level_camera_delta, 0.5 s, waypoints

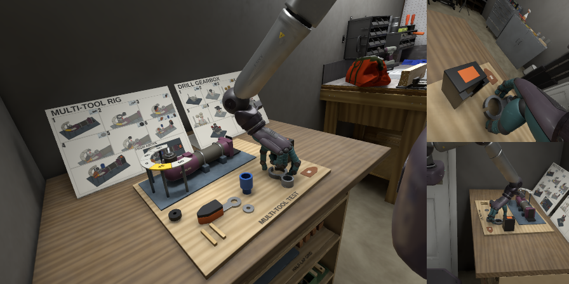R 153 341 533, 0 100 0, 86 0 -51, 61, tips 15 8 125, 24 85 126, 6 84 125, -10 40 66, -21 39 60. Base. Camera 373, -5 40 92, 99 12 0

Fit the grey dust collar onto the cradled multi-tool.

R500505500501500500486t500505500i500491500m500491500r500500500l500500500 B500500500
